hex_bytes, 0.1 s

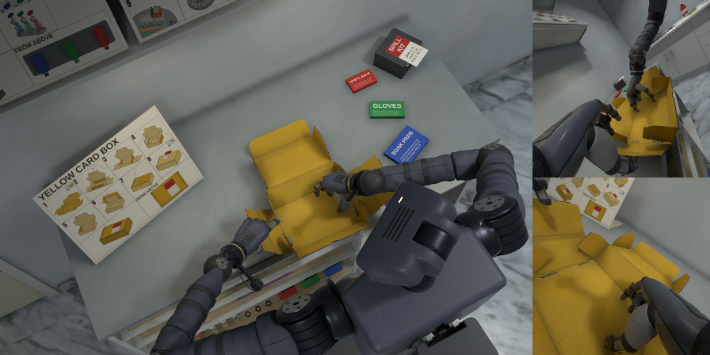R 44 1663 664, -17 97 -19, -75 0 66, 47, tips 15 3 124, 15 86 126, 6 44 73, -10 40 65, -21 40 58. L -126 1555 525, 25 91 33, -55 41 -73, 48, tips 15 -4 124, 15 -89 125, 6 -43 74, -10 -40 66, -21 -39 59. Base. Camera 2530, -8 91 41, 100 9 0

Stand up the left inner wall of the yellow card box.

80080080080080080086B8008008008008008008008008008008008008008008008727347F678C82386F857800800800800800800800800800800800800800800800800800800
